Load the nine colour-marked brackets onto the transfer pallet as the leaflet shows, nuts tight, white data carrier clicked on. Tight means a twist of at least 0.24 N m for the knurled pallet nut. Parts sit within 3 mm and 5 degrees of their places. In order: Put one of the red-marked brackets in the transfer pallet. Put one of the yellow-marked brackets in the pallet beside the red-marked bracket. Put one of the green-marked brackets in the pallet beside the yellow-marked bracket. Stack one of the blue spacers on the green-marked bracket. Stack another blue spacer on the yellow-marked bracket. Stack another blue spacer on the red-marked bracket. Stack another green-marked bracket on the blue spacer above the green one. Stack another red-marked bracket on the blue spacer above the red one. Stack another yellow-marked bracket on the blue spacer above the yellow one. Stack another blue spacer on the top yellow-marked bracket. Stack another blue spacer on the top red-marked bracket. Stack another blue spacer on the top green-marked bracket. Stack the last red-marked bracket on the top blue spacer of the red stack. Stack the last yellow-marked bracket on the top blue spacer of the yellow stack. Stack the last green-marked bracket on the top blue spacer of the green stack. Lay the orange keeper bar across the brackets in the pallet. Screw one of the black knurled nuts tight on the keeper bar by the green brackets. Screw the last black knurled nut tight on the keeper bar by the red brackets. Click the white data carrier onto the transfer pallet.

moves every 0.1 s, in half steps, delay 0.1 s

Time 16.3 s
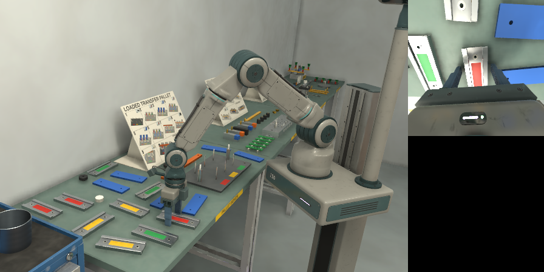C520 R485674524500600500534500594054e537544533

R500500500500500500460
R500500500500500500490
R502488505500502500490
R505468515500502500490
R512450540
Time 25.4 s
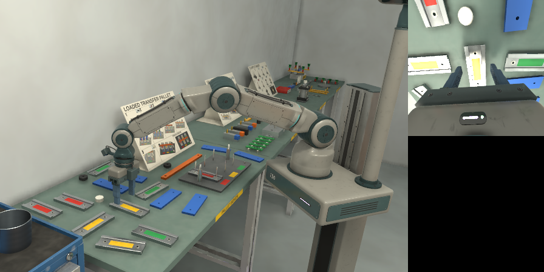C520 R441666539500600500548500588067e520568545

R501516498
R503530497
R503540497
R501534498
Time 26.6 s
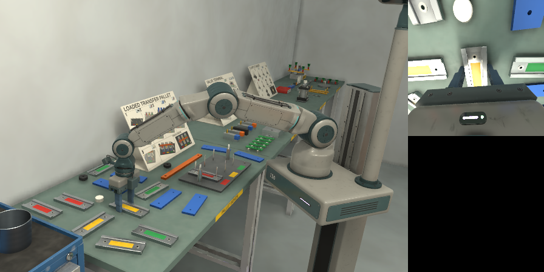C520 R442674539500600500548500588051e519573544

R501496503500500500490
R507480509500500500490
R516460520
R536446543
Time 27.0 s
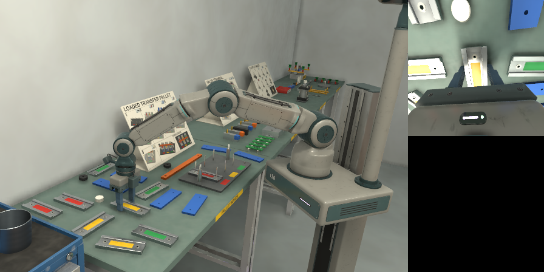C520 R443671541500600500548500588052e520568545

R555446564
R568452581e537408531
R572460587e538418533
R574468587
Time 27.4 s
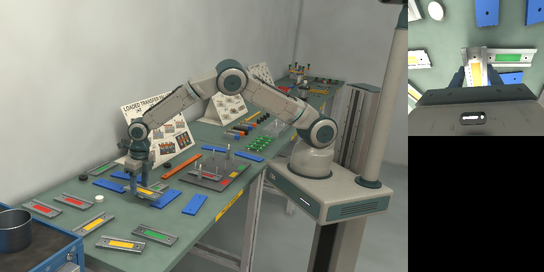C520 R456661555499600500548500588052e527550550

R576470588
R576470588
R576470588
R574470587
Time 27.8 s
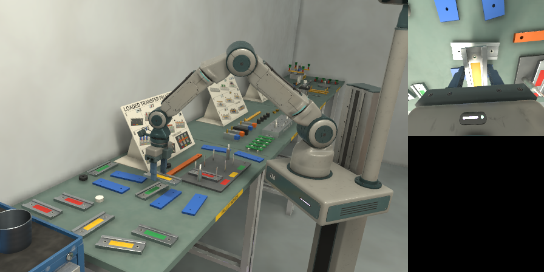C520 R471655573500600500548500588052e535537559

R573470589
R573470589
R574470587498498499500
R574470587
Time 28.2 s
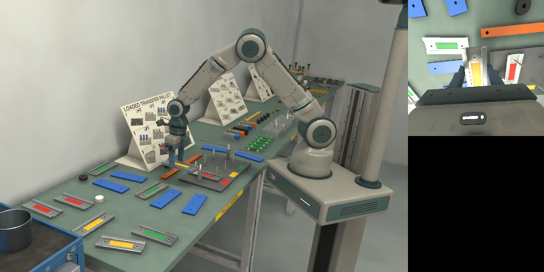C520 R486650591500600500547500588052e544528569

R574470587
R574470587
R574472587
R574474587
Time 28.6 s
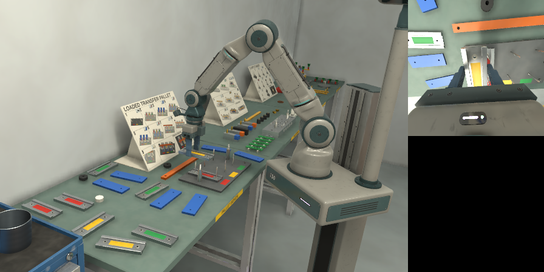C520 R499644606499600500547501588052e551522576

R574478587
R570494581
R562512574
R544540551
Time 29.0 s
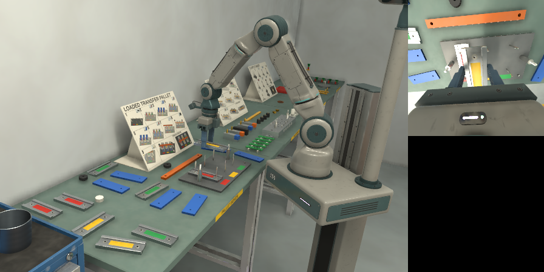C520 R514642623500600499547501588052e559518584

R524558530
R511560511
R503546503
R500524500
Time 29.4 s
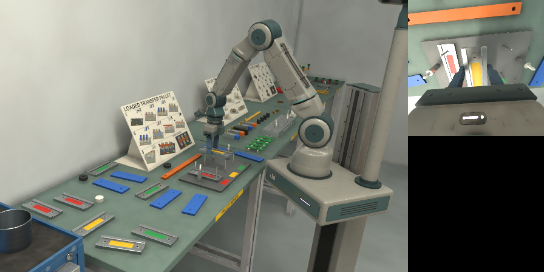C520 R519654629500600500547500588052e555524592

hold
hold
hold
R500500500
R497504501502500501500
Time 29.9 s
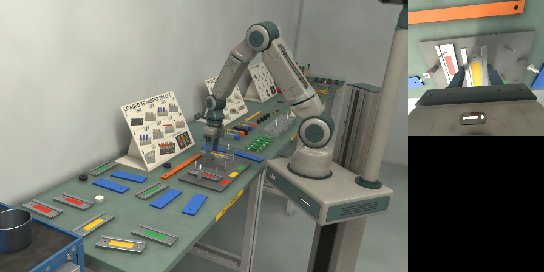C520 R519655629500600500547500588052e554524593

R497508501
R497510501
R500510500
R500510500
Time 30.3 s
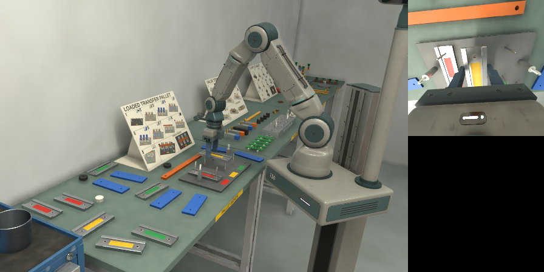C520 R518657629500600501547500588052e553525593

R500510500
R498512499
R498512499
R498510499
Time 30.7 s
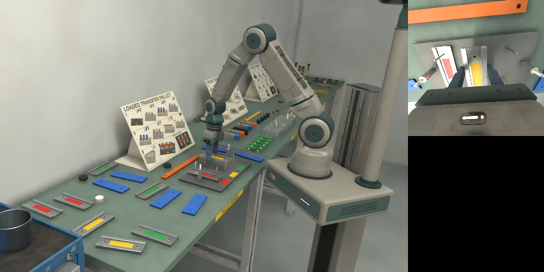C520 R519659629500600501547500588052e552526594

R498510499
R498510499
R498512499
R498510499
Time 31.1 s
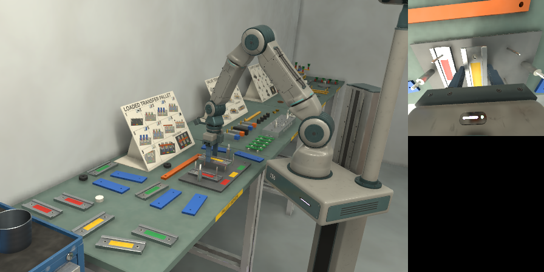C520 R519661629500600501547500588052e551528595

R498510499
R498510499
R498512499
R498512499
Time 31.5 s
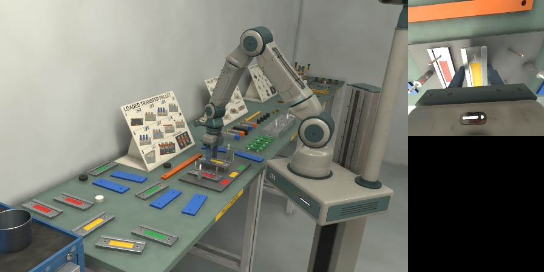C520 R519663629500600501547500588052e550529596

R498512499
R498510499
R498510499
R498512499
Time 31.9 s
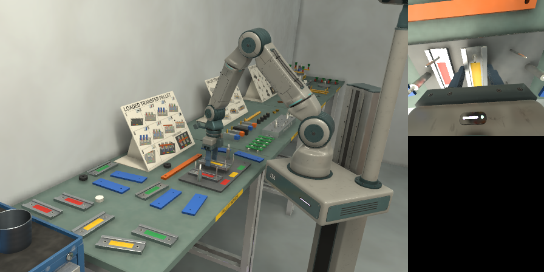C520 R519666629500600501547500588052e549530597

R498512499
R498510499
R498510499
R498512499
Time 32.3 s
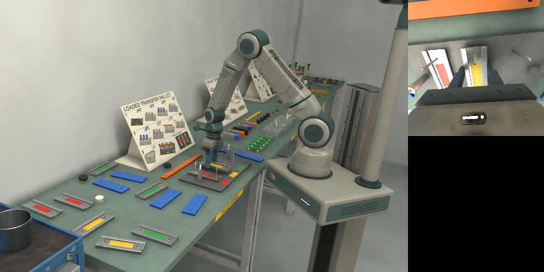C520 R519668629500600501547499588052e547532598

R498512499
R498510499
R498508499
hold
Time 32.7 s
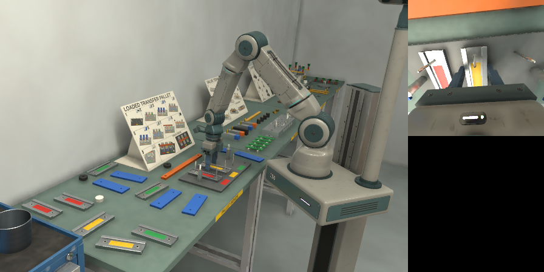C520 R519671629500600501547500588052e546534599

hold
hold
R498500499500500500510
hold
hold
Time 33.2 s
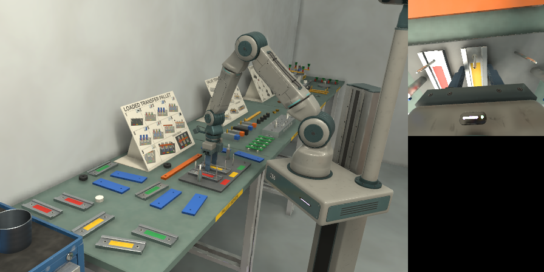C520 R518671629500600501547500588062e546534599

hold
R502488501
R500466500
R499440497
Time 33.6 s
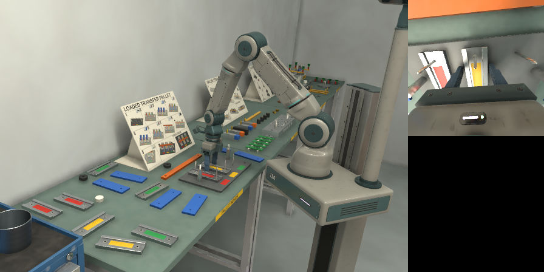C520 R518670629500600501547500588062e547532598

R494422493500498500500
R481422479500488500500
R458436456500472500500
R438462435500458500504
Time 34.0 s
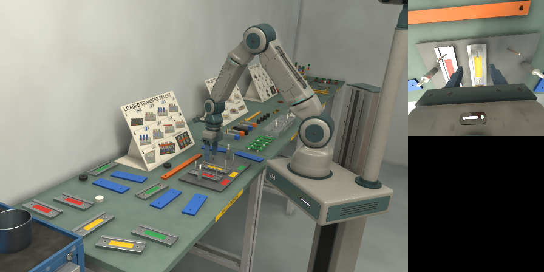C520 R517656628499600501544500590062e553525592

R423488420500446500500
R414506414500438500500
R412516411498436499500
R414520410498436499500
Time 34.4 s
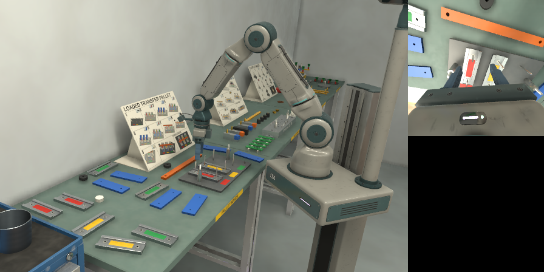C520 R500653611499600500504500600066e548526584

R414520410500436500500
R414518410500436500503
R412518409500436500500
R413520412500438500500
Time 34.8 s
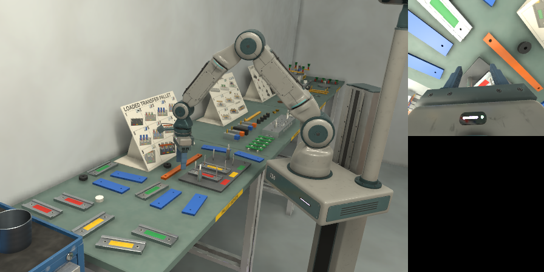C520 R484656595500600500466500594067e541532580

R413522412500438500500
R420524417499442502500
R431524426499448502500
R448526443499460502500
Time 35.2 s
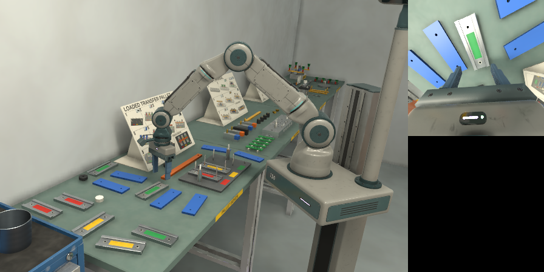C520 R467660577500600500429500571069e532542575

R465526464500476500500
R481520483500490500500
R492508492
R499502497
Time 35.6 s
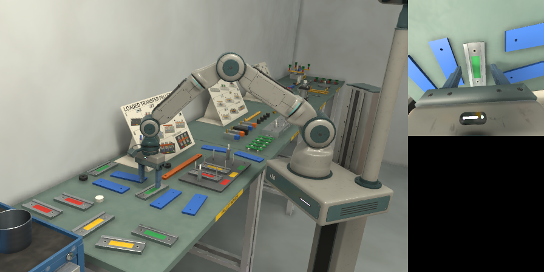C520 R459665569501600500417500555069e526550572

hold
hold
hold
hold
hold
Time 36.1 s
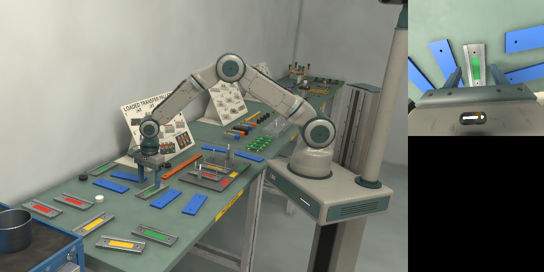C520 R459666568500600500417500555069e526550572

R502498501
hold
hold
hold
R501516498
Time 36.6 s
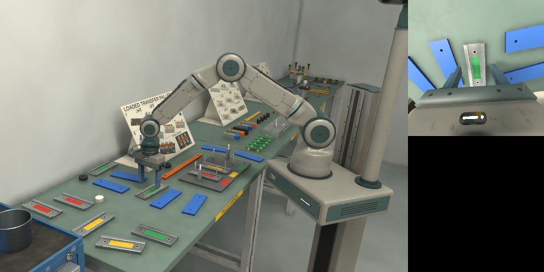C520 R459665568500600500417500555069e526550572

R501532498
R501540498
R498536499
R500524500
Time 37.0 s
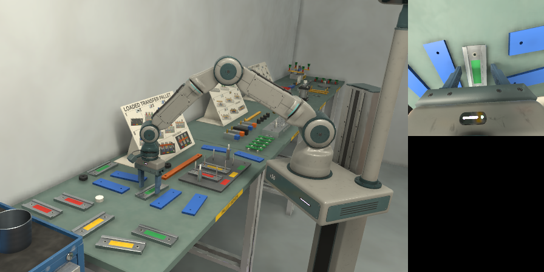C520 R459671568500600500417500555069e524553572

R500514500
hold
hold
hold
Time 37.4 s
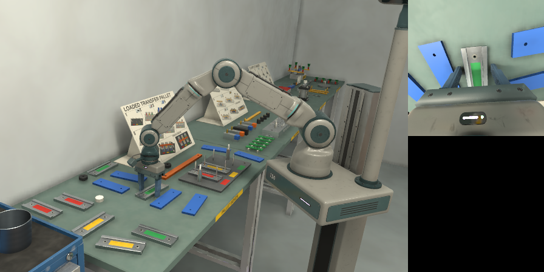C520 R459674568500600500417500555069e523555572

R500500500500500500460
R500500500500500500460
R500500500500500500460
R500500500500500500490
R500488500500500500490
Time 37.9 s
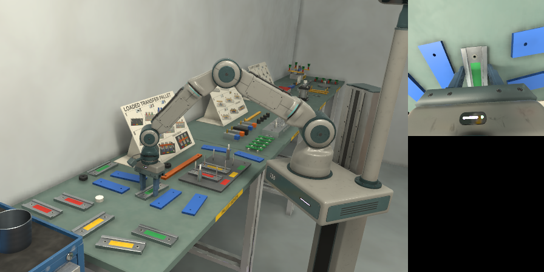C520 R459674568500600500417500555052e523555572

R500466500500500500490
R503438503
R508414508
R517410520500508500500
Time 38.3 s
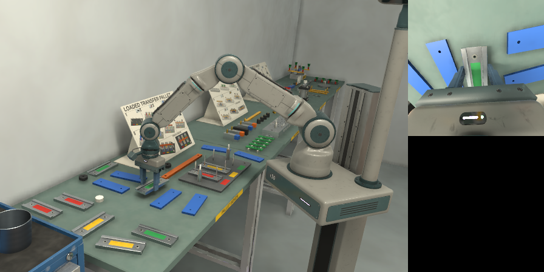C520 R459666568500600500417500555052e525551572

R533422540500522500500
R551446560500532500500
R559464570500538500500
R563478572501538498500
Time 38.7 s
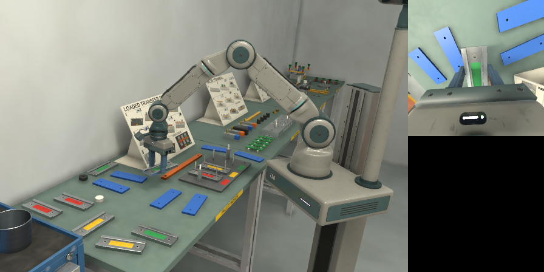C520 R468651579499600500429500570052e537536576

R563486572501538498500
R564490575501538498500
R564492575500540500500
R564492575500540500500
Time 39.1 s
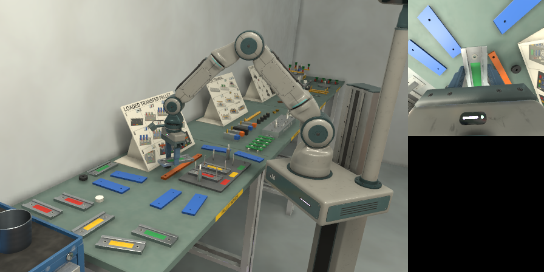C520 R482649594500600500451500587052e544529581

R562492574500540500500
R564492575501538498500
R562492574501538498500
R563494572500538500500
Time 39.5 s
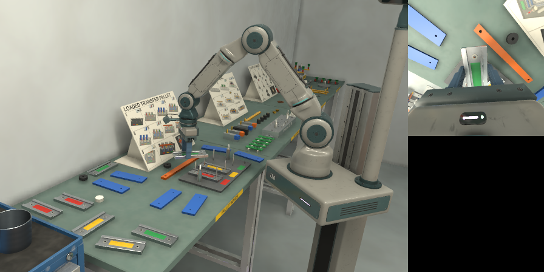C520 R493648607500600500473500596052e549526584

R562492574500540500500
R564492575500540500500
R564492575501538498500
R565494573501538498500
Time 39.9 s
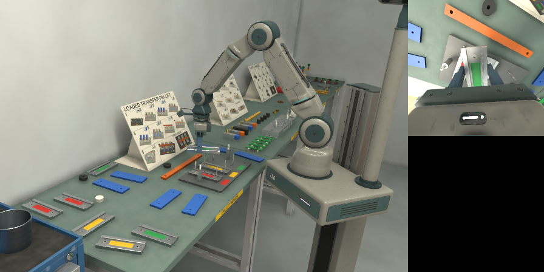C520 R506647622500600500501500600052e555523589

R565494573500538500500
R562496574500540500500
R562500574500540500500
R560512569501536498500
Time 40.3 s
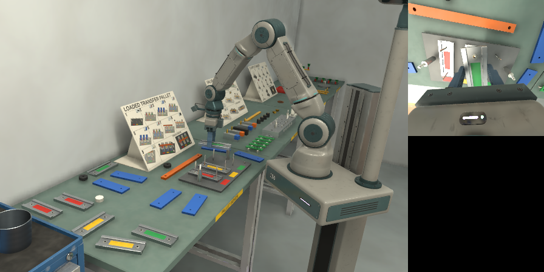C520 R519646637500600500528500596052e560521594

R554528562501530498500
R541536547501522498500
R523538527500512500500
R509528510
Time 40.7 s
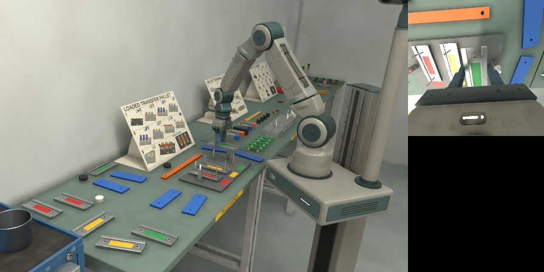C520 R529653649500600500546500589052e560525603

hold
hold
hold
hold
R500500500
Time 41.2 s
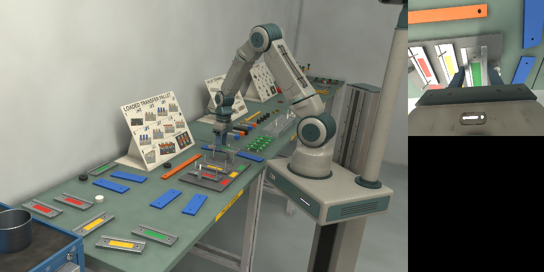C520 R529655649500600500546500589052e559526604

R500504500
R497508501
R497510501
R499510502
R500510500
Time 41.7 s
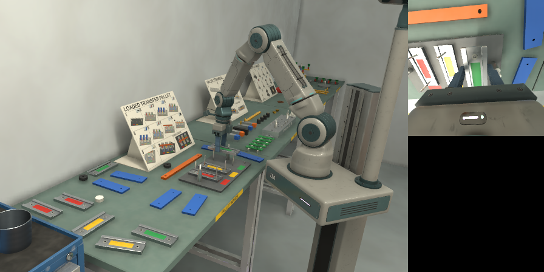C520 R529656649500600500546500589052e558527605

R500510500
R500510500
R500510500
R500510500
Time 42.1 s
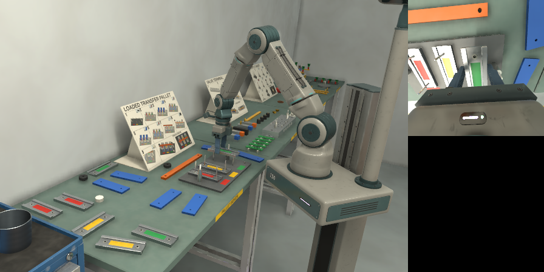C520 R529659649500600500546500589052e557528606

R500510500
R500510500
R500510500
R500510500
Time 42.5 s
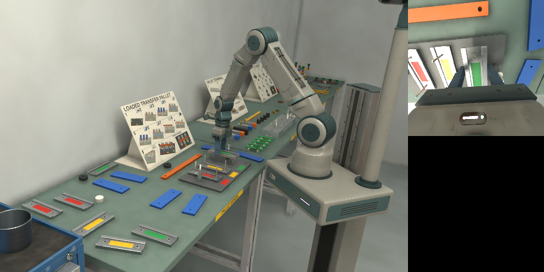C520 R529661649500600500546500589052e556529607

R500510500
R500510500
R501512498
R501512498
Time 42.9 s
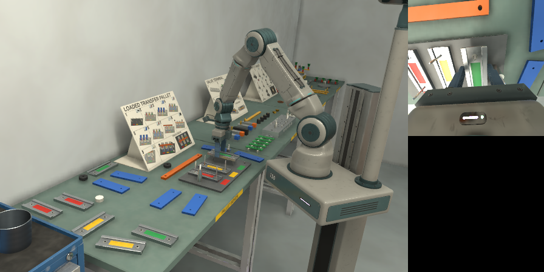C520 R529663649500600500546500589052e555531608

R500510500
R500510500
R500510500
R500510500
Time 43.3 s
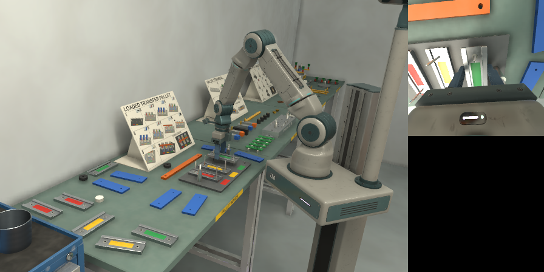C520 R529665649500600500546500589052e554532609

R500510500
R500510500
R500510500
R500510500
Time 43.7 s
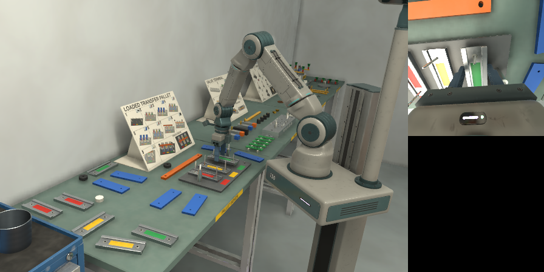C520 R529668649500600500546500589052e554534611

R500510500
R500510500
R500510500
hold
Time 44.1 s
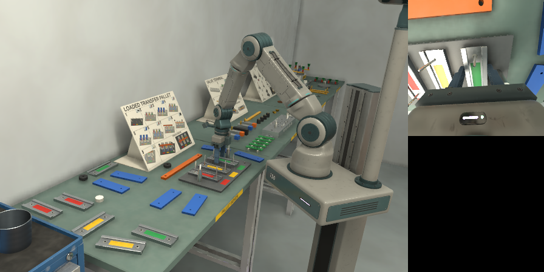C520 R529670649500600500546500589052e553535612

hold
hold
R500500500500500500510
hold
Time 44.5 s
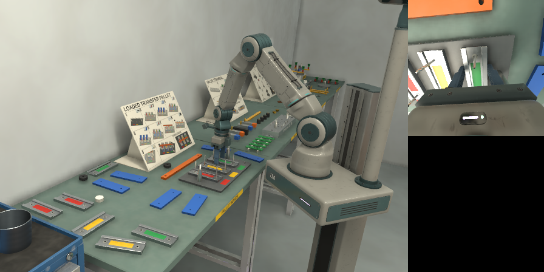C520 R529671649500600500546500589052e552536612

hold
hold
R500488500
R500466500e507478477
R500436500
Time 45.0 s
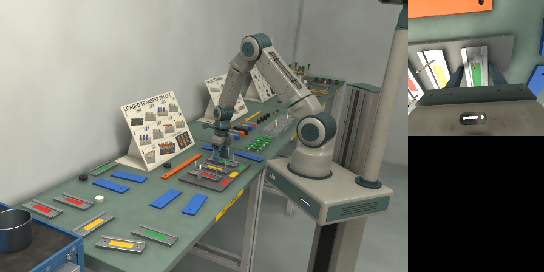C520 R529671649500600500546500589062e553535612

R501410498
R512404507
R531416524500502500500
R551442545500506500500
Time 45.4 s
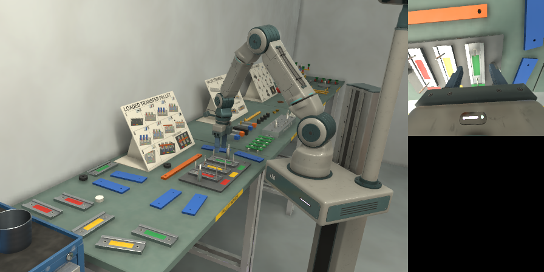C520 R529655649500600500546500589062e559526604

R571470564500510500500
R582494573500510500503
R587510578498510499500
R586524575500510500500
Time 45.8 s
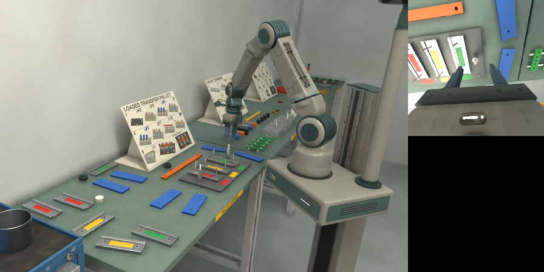C520 R542647661500600500551500586065e567523607

R584536574500512500500
R571550562500510500500
R552566546500506500500
R530568526
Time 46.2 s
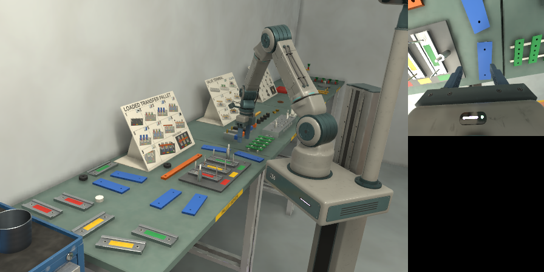C520 R559654675500600499557501582065e572528619

R511556511
R503534503
R500516500
hold
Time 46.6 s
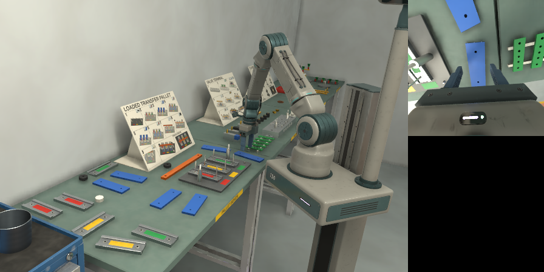C520 R563665679500600500558501582065e572535628

hold
hold
hold
R500516500
R500532500501502498500
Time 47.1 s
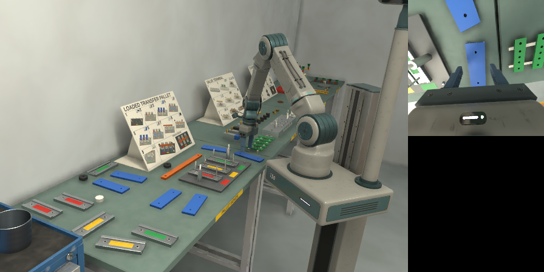C520 R563666679500600500558500582065e571536628

R502540501
R500534500
R500524500
R500514500
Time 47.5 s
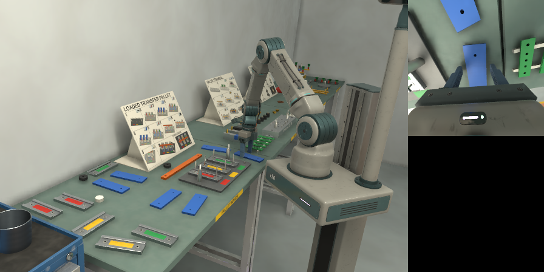C520 R563673679500600500559500581065e570540631

hold
hold
R500498500500500500460
R500500500500500500460
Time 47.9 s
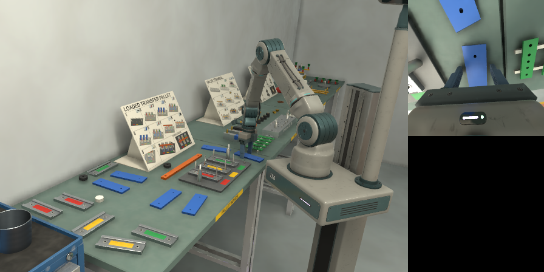C520 R563674679500600500559500581065e570541632

R500500500500500500460
R500500500500500500490
R500496500500500500490
R500480500499500502490
R499458497
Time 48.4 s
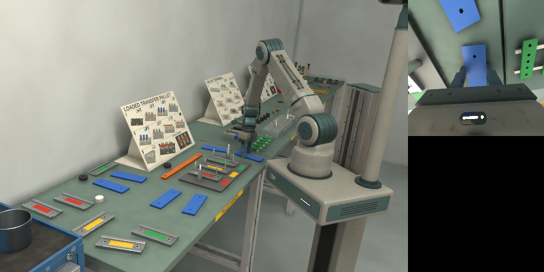C520 R563674679500600500559500581047e570541632

R492432492500498500500
R481416483
R462418467500496500500
R448430452500492500500
